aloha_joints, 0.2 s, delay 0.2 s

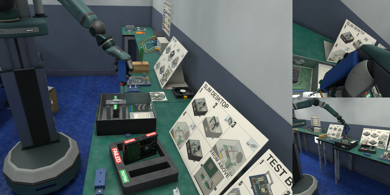R joints -40 66 63 10 0, 631 491 255, 6 5 -100, 77 64 8, 35, tips 13 17 124, 26 66 126, 5 68 125. Torso joints 857. Base. Camera 1580 168 661, -80 37 -47, 41 91 2
[-0.689, 1.144, 1.097, 0.177, -0.003, 0.37, 0.013, 0.017, 0.124, 0.026, 0.066, 0.126, 0.005, 0.068, 0.125, 0.857, 0.000, 0.000, 0.000]

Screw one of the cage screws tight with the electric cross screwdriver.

[-0.690, 1.176, 1.081, 0.171, -0.003, 0.21, 0.019, 0.059, 0.109, 0.020, 0.037, 0.113, 0.005, 0.052, 0.119, 0.856, 0.000, 0.000, 0.000]
